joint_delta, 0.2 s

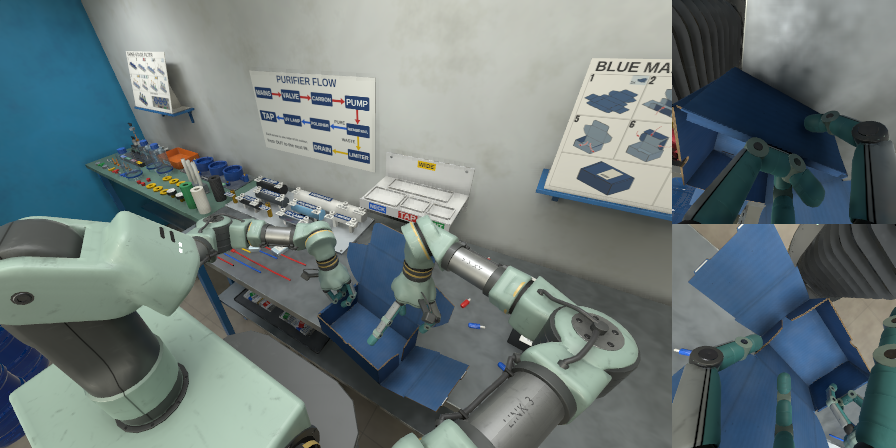R joints 88 29 -87 104 -122 114 117, 448 -102 163, -12 2 -99, -18 98 4, 106, tips 0 -36 148, 97 56 128, -30 17 147. L joints 71 36 -84 102 -124 87 87, 479 105 56, -1 -28 -96, 66 72 -21, 24, tips 0 34 139, -20 12 88, 3 0 137. Torso joints 395. Base. Camera 22 -254 784, 63 50 -59, 57 -82 -8

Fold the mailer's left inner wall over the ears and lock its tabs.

R467498489492481474505499t500503499i503502496m500500500 L482494493487486482502506t500500500i504496514m507514490 B500500500
